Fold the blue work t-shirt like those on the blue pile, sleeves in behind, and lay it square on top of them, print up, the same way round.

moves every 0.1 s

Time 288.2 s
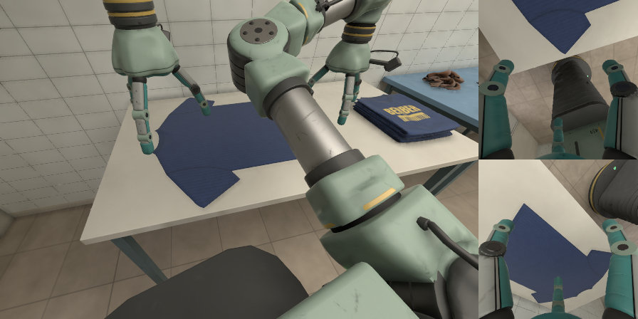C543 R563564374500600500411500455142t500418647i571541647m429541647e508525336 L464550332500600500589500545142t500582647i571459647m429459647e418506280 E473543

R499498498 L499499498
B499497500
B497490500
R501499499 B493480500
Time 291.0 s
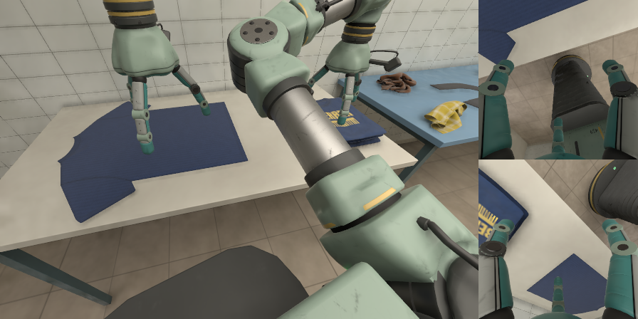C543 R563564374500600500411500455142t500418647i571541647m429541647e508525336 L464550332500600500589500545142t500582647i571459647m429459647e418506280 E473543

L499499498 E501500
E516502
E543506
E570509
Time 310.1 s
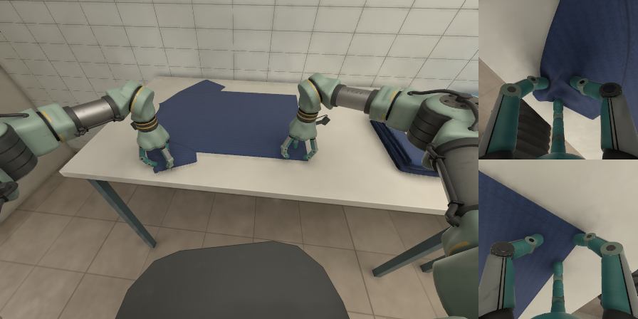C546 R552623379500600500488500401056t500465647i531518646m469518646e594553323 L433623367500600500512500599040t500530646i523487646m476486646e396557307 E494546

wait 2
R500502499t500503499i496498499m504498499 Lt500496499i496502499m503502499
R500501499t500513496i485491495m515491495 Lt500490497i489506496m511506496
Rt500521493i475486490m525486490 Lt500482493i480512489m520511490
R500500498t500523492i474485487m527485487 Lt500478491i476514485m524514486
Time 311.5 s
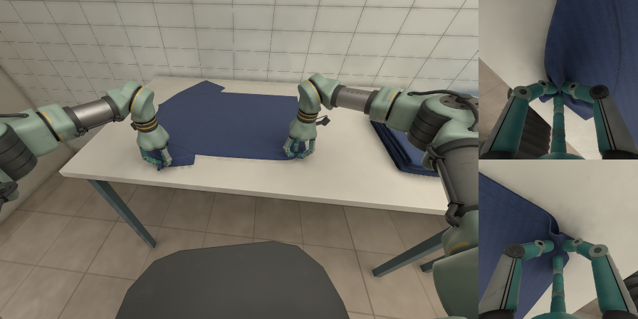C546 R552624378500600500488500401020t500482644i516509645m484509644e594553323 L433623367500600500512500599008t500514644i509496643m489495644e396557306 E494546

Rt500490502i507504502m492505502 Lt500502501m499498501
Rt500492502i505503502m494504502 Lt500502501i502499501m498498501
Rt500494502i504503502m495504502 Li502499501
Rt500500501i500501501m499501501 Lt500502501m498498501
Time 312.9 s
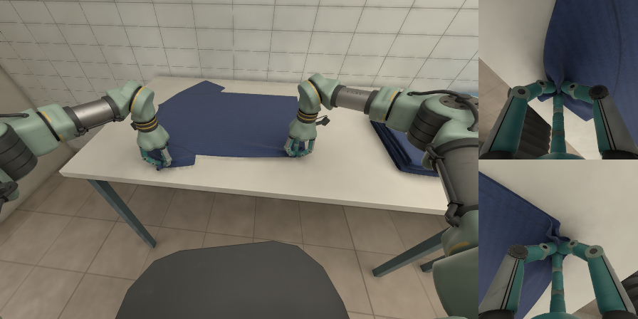C546 R552624378500600500488500401003t500489642i508503641m492503642e594553323 L433623367500600500512500599005t500512644i509495643m491495643e396557306 E494546

Rt500509496i487494493m514494492 Lt500489495i486507492m515508491
Rt500513493i482491488m519491488 Lt500485492i482510487m520510486
Rt500515492i480490487m520490486 Lt500484491i480511486m521511485
Ri479489486m521490485 Li479512485m522512484
Rt500515491 Lt500484490
Rt500516491i479489485
hold
Lt500483490
hold
hold
Li479512484
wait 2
R500496498 L500495498
R500492497 L500492498
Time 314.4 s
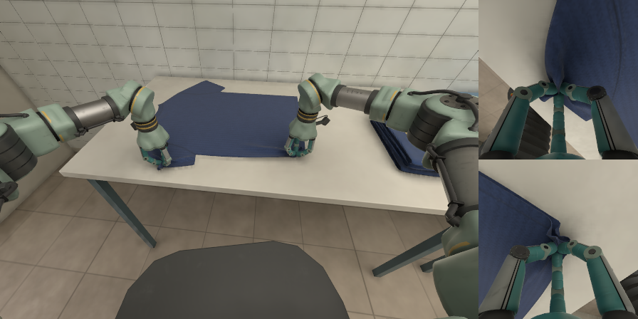C546 R552623378500600500488500401002t500490643i507503642m492503643e594553323 L433623367500600500512500599003t500510644i508496643m492496643e396556306 E494546

R500489495 L500489496
R499489493m522490484 L499488493
R499490490 L499488489
R498491486 L498490486
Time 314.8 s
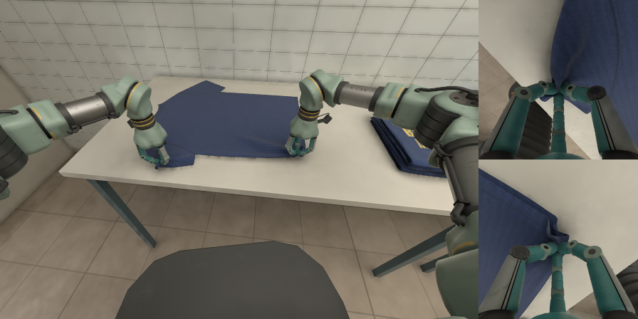C546 R552621376500600500488500401002t500490643i507503642m492503643e596551322 L432620365500600500512500599003t500510644i508496643m492496643e394554305 E494546

R498492483 L498491483
R498494480 L497492481
R497496478 L498494479
R497497477 L498497478
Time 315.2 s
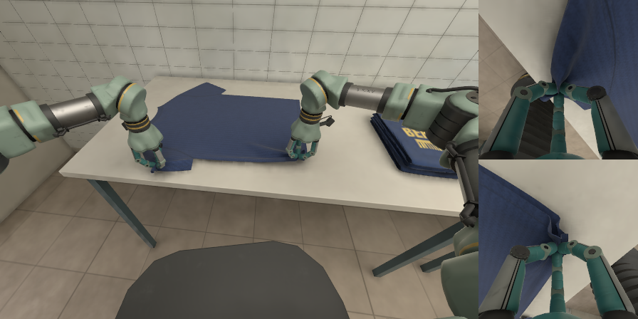C546 R551619369500600500488500401002t500490643i507503642m492503643e600549320 L432617358500600500512500599003t500510644i508496643m492496643e390553302 E494546

R497498478 L498499478
R498499480 L497499480
R499499486 L498499486
R499499492
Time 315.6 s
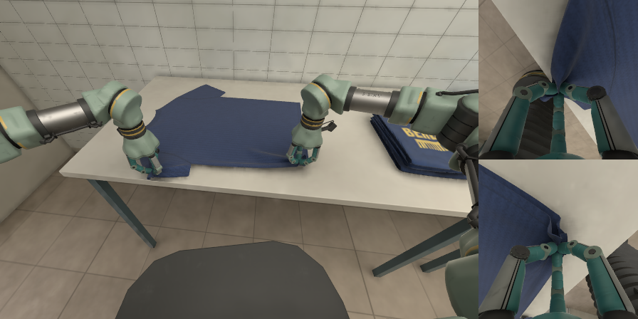C546 R550619363500600500488500401002t500490643i507503642m492503643e603549318 L431617352500600500512500599003t500510644i508496643m492496643e385553298 E494546

hold
hold
hold
hold
hold
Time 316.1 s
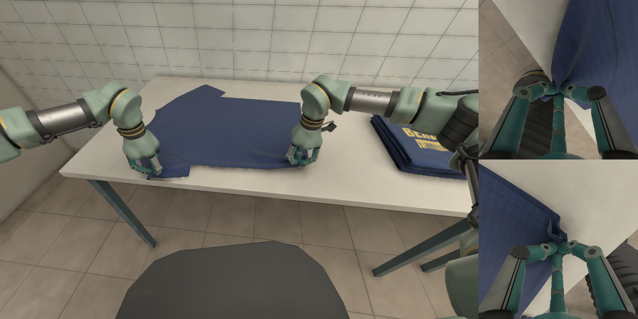C546 R550619363500600500488500401002t500490643i507503642m492503643e603549317 L431617352500600500512500599003t500510644i508496643m492496643e385553298 E494546

R499498492 L499498492
R498499485 L498499484
R498498479 L497499478
R498498477 L497499477
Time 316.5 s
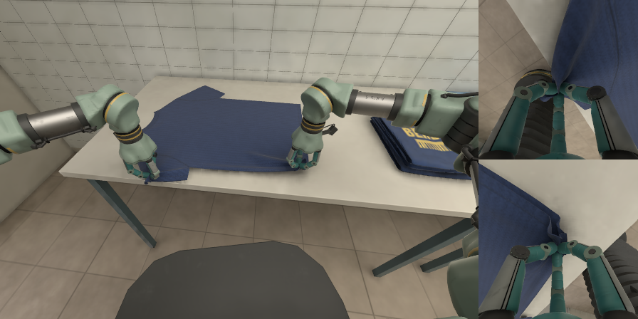C546 R549619358500600500488500401002t500490643i507503642m492503643e605549316 L430617347500600500512500599003t500510644i508496643m492496643e383553296 E494546

R498498478 L497498478
R497499478 L498498478
R498500479 L497499478
R497499478 L498499478
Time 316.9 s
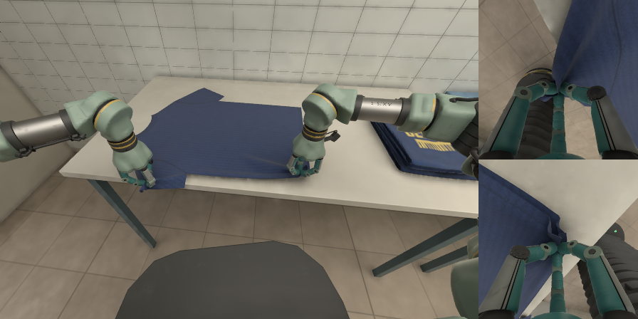C546 R548619351500600500488500401002t500490643i507503642m492503643e608550314 L429617339500600500512500599003t500510644i508496643m492496643e379553292 E494546

R498499478 L497499478
R497498478 L498498478
R498499479 L497499477
R497499479 L497499477
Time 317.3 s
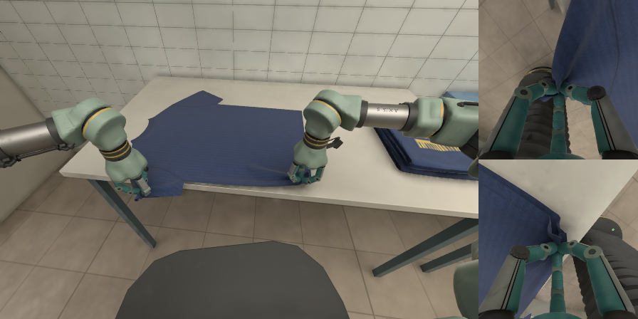C546 R548619343500600500488500401002t500490643i507503642m492503643e610550313 L429617332500600500512500599003t500510644i508496643m492496643e375554287 E494546

R497499479 L497499477
R497499478 L498498478
R498498478 L498499478
R498499478 L498499478
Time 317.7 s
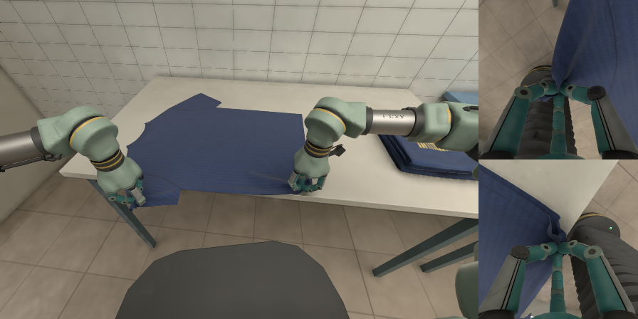C546 R547619336500600500488500401002t500490643i507503642m492503643e612551312 L428617324500600500512500599003t500510644i508496643m492496643e371554283 E494546

R498499479 L497499478
R497499478 L497499478
R498499478 L497499478
R498499478 L497499478
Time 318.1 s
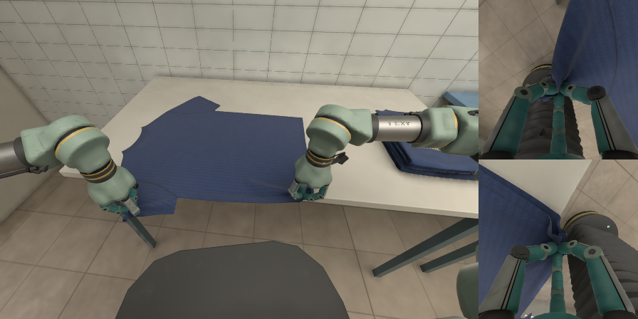C546 R546619329500600500488500401002t500490643i507503642m492503643e613551311 L427617317500600500512500599003t500510644i508496643m492496643e368554278 E494546

R498499479 L498498478
R498499480 L498499479
R498499486 L499499485
L499499492
